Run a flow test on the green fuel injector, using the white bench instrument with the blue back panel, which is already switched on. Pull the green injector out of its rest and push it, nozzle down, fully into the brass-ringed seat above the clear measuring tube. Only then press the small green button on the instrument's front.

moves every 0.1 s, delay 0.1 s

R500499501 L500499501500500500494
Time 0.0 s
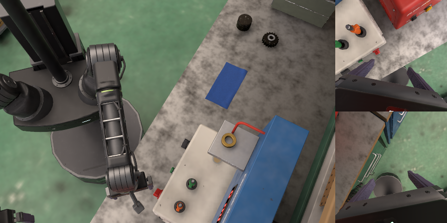C568 R371765261500600500404500473110e336691338 L467765288500600500404500473110e450690371

L501497502498499499500
L503494504496497498484
L506490506493494496500
L508486507489492494474
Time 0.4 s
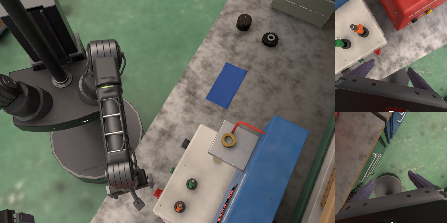C568 R371765261500600500404500473110e336691338 L468763289503600494405501468102e451688376

L511485508487491493500
L512486508487490493482
L514488508487490492500
L515490508487490492492
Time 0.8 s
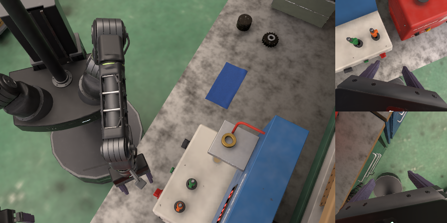C568 R371765261500600500404500473110e336692338 L474757292517596476411504454075e455684392

L516491508487490491500
L517493507487490491494
L518496506488490491500
L519497506488490490495
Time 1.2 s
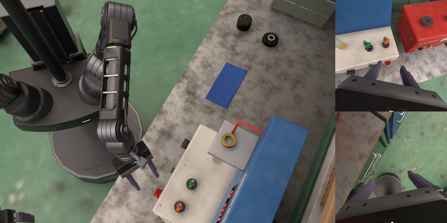C568 R371765261500600500404500473110e336692338 L482755294533586462420505440061e460685404

L520499506488490490500
L521501506488490490500
L522503506488490489500
L523505505488490489496
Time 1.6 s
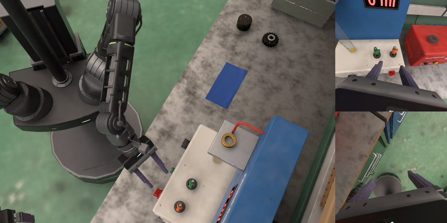C568 R371765261500600500404500473110e336692338 L490755296550574455429504430056e463686409

L524507505489489489500
L525509505489489489500
L524510504489490488500
L523511504490491489500
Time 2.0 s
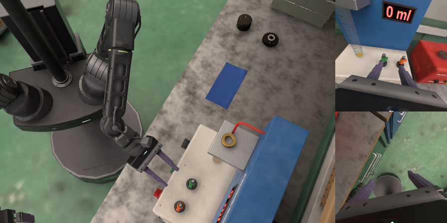C568 R371765261500600500404500473110e336692338 L502760298570554453443502418052e461685406

L519510504492493491500
L514507503495495494500
L508504502497497496500
hold
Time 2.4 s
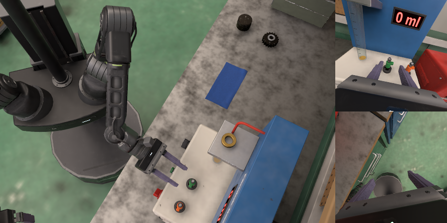C568 R371765261500600500404500473110e336692338 L508763299578543455450500413052e459684399

hold
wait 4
L499499502
hold
hold
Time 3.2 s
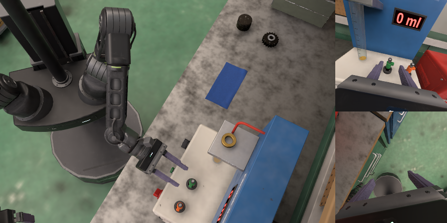C568 R371765261500600500404500473110e336692338 L508763299579542455450500413052e459684398

L500499501500500500495
L504505500
L509511499500499500490
L513515498
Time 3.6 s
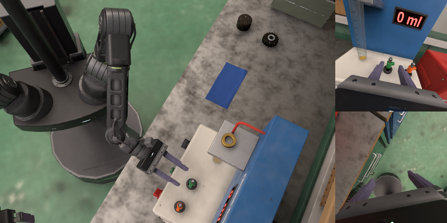C568 R371765261500600500404500473110e336692338 L510766299579542455451500413042e458684395

L515516497
L515514496
L513510495
L511507495
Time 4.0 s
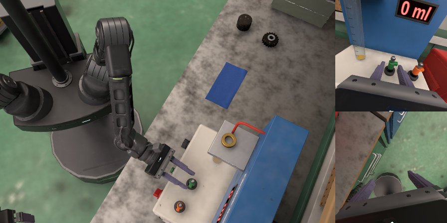C568 R371765261500600500404500473110e336692338 L517772296579542456451500413042e456685388

L509505496
L505502498
L501500500
hold
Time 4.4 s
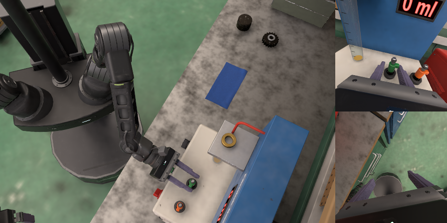C568 R371765261500600500404500473110e336692338 L520774295579542456451500413042e456686385

hold
L499499501500501500460
L499499501500500500460
L500499501500500500460
hold
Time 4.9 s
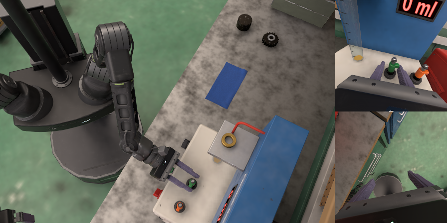C568 R371765261500600500404500473110e336692338 L520774295579542456451500413040e456686386

L500499501500500500465
hold
hold
hold
L499494501
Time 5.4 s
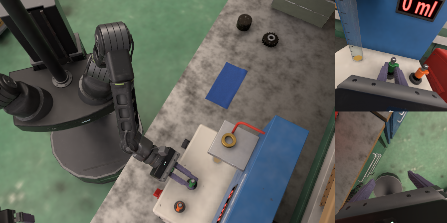C568 R371765261500600500404500473110e336692338 L520774295579542455451500413020e456686386

L499485501
L500476502
L500469502
L499462504499500500500
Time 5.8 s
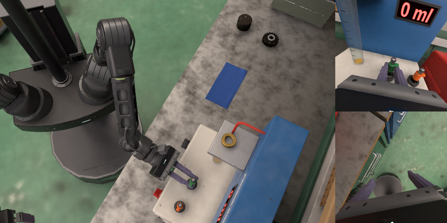C568 R371765261500600500404500473110e336692338 L519768295579542455450500413020e458685390

L498455507
L498450510
L498448511
L498447511
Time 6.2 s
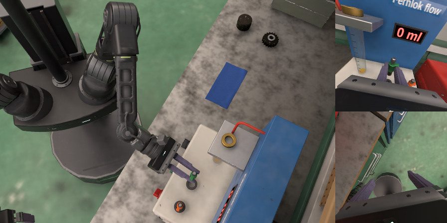C568 R371765261500600500404500473110e336692338 L519746298578542455450499413020e463686409

L498446511e511507523
L499447511
L501449512
L508452515
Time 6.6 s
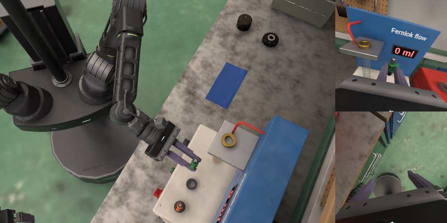C568 R371765261500600500404500473110e336692338 L518726302578542454450499413020e467688417

L516459518
L526470520
L533483520
L535493519e507508513
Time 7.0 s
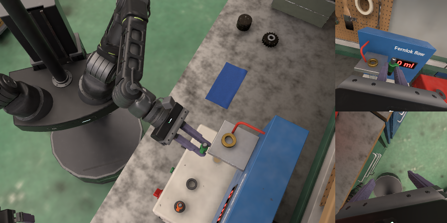C568 R371765261500600500404500473110e336692338 L527708310578542455450500413020e470692426

L535500518e507508512
L531502516e505506509
L523503512e503504506
L513501508
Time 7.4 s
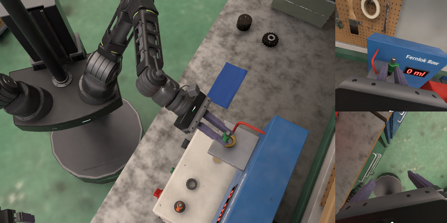C568 R371765261500600500404500473110e336691338 L542708317579542455450500413020e472695430

L504500504
L500499502
hold
hold
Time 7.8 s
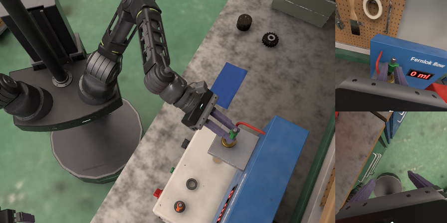C568 R371765261500600500404500473110e336692338 L545709318579542455450500413020e472695430

hold
L498505500
L498511500
L498512500
L499510501
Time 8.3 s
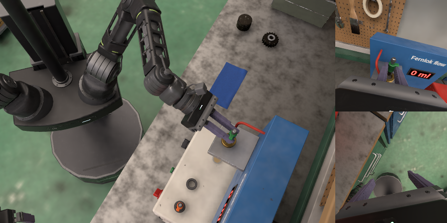C568 R371765261500600500404500473110e336692338 L544712318579542455451500413020e472695431

L499510501
L499509501
L498505501
L499502501
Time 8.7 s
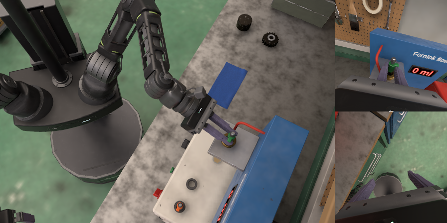C568 R371765261500600500404500473110e336691338 L544716318579542455450500413020e472695431

hold
hold
L499506501
L499509501
L499510501
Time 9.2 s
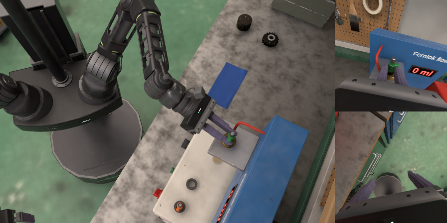C568 R371765261500600500404500473110e336691338 L544716318579541454450500413020e472695431

L500508501
L500505501
L500502501
L500500501
L499499501
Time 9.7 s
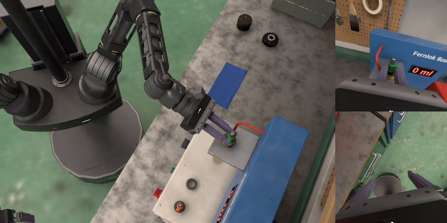C568 R371765261500600500404500473110e336692338 L544716318579541455450500413020e472695431

L499498501
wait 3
L499499501
L499500501500500500511
hold
R499500501
hold
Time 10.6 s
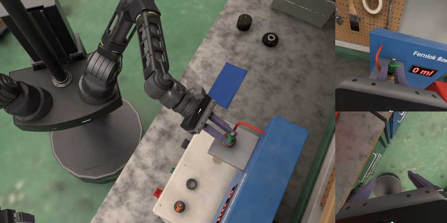C568 R371765261500600500404500473110e336691338 L544716318579542455450500413020e472695431

hold
hold
hold
hold
L490499506
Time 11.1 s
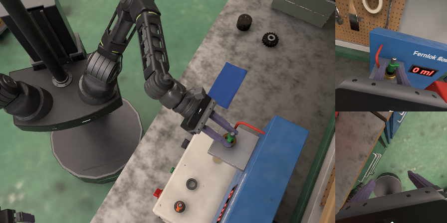C568 R371765261500600500404500473110e336691338 L544717318579542455450500413031e472695431

L480499511
L471500516501500502500e504510516
L462501518502500504500e504511515
L455504519504500507500e497506513
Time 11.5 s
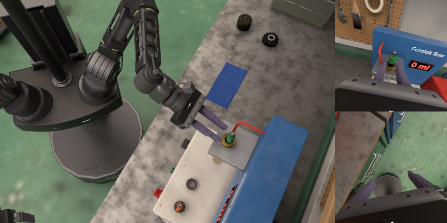C568 R371765261500600500404500473110e336692338 L532717324577545455450500413031e473699438

L452509518505499509494e486497510
L455521513506499509500e480491505
L461534507506500510487e479489501
L469544501506500510500e487490496
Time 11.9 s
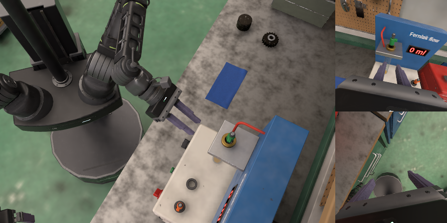C568 R371765261500600500404500473110e336692338 L513726329571558459450500413022e466696441

L475548497505500509489
L479550495505500509500
L480550495505500509496
L480549495504500509500
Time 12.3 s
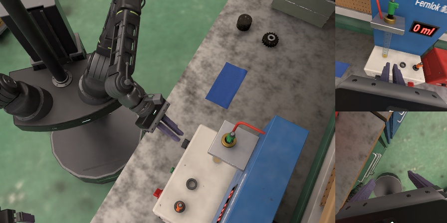C568 R371765261500600500404500473110e336692338 L504748327563569465451500413005e464693436

L480549494504500508495
L480549494504501508500
L481549494504501507500
L481548493503500506500
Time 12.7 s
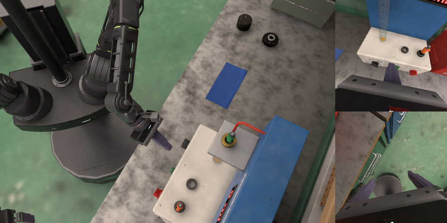C568 R371765261500600500404500473110e336692338 L496770324555578469451500413000e463688425

L482547492503500506500
L485545490503501506500
L491541489502501505500
L502529487501500504500
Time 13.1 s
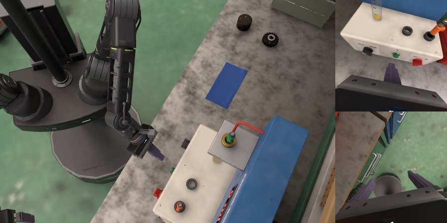C568 R371765261500600500404500473110e336691338 L490790320548583473451501413000e462685407

L512517486501500503500
L516508488
L516502491
L513499493
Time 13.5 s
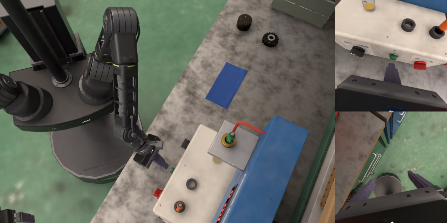C568 R371765261500600500404500473110e336691338 L496795314546585474451500413000e461685398

L511498495
L506499497
hold
hold
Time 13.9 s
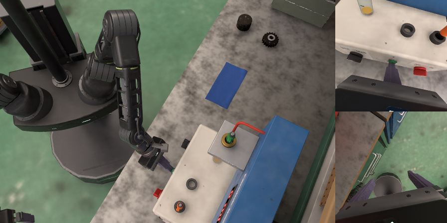C568 R371765261500600500404500473110e336691338 L498795312546585474451500413000e462686397

hold
L493499504
L485498509499500500510
L478494513499500500509
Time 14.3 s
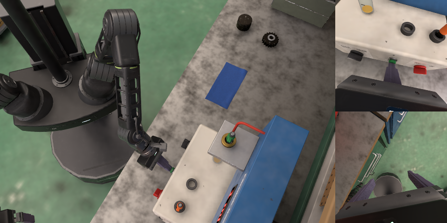C568 R371765261500600500404500473110e336692338 L495795314546585474451500413000e461685399

L474488515500500499534
L475476515
L479465513501500500540
L483462510501500501540
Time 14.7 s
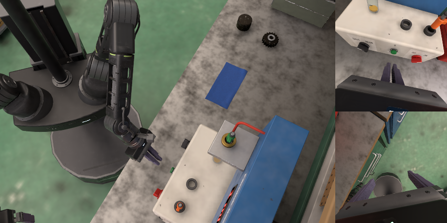C568 R371765261500600500404500473110e336691338 L485785320547584473451500413010e462685411

L486465508500500501540
L489473506500500500540
L492482505501500500538e505504509
L497491503
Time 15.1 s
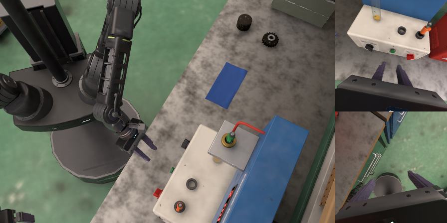C568 R371765261500600500404500473110e336692338 L480774323546585473450500413046e463687419

L499496501
hold
hold
hold
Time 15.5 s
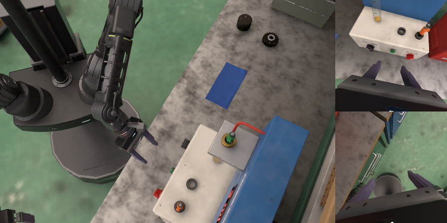C568 R371765261500600500404500473110e336692338 L480773323546585474450500413066e464687419

hold
hold
hold
hold
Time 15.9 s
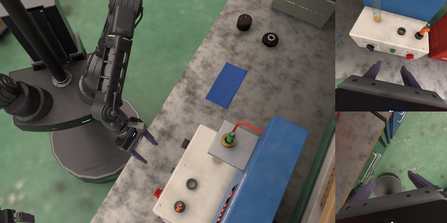C568 R371765261500600500404500473110e336692338 L480773323546585474450500413066e464687419

hold
hold
hold
hold
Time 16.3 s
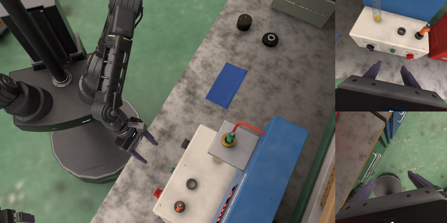C568 R371765261500600500404500473110e336692338 L480773323546585474450500413066e464687419

hold
hold
hold
hold
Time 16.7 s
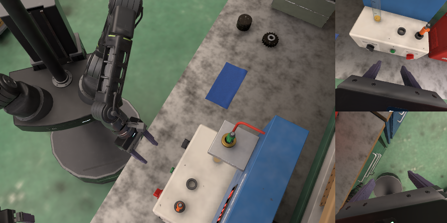C568 R371765261500600500404500473110e336692338 L480773323546585474450500413066e464687419

done
